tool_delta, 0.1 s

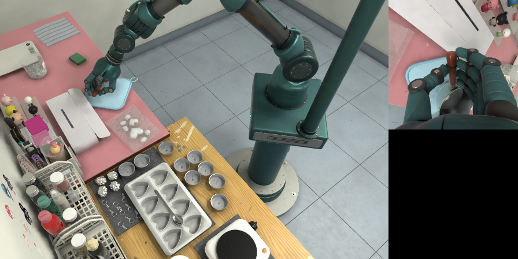R -373 855 829, -55 82 -17, -82 -51 25, 10, tips 0 -16 144, 35 12 146, 12 11 146, -12 12 146, -35 12 147. Camera 960, 0 80 60, 100 0 0

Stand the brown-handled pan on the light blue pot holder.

R493489518499500501490t500530483i500489495m500483492r500488495l500486494
